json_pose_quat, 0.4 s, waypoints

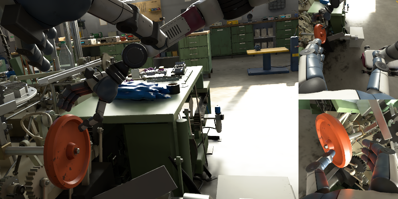R 799 -207 915, 71 38 -59, 71 -38 60, 70, tips 0 -44 145, 23 43 146, 0 43 146, -23 43 146. L 520 171 1119, -1 -84 -54, -100 3 -4, 126, tips 0 76 145, 23 -74 147, 0 -74 147, -23 -74 147. Camera 362 504 1132, 28 -93 -24, -96 -26 -12
{"right": {"position": [0.799, -0.207, 0.915], "rotation": [0.077, 0.700, 0.552, 0.446], "gripper": 0.070, "thumb": [0.000, -0.044, 0.145], "index": [0.023, 0.043, 0.146], "middle": [0.000, 0.043, 0.146], "ring": [-0.023, 0.043, 0.146]}, "left": {"position": [0.520, 0.171, 1.119], "rotation": [0.333, 0.603, -0.636, 0.347], "gripper": 0.126, "thumb": [0.000, 0.076, 0.145], "index": [0.023, -0.074, 0.147], "middle": [0.000, -0.074, 0.147], "ring": [-0.023, -0.074, 0.147]}}

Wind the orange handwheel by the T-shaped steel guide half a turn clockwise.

{"right": {"position": [0.798, -0.173, 0.934], "rotation": [0.216, 0.672, 0.631, 0.321], "thumb": [0.000, -0.045, 0.145]}}
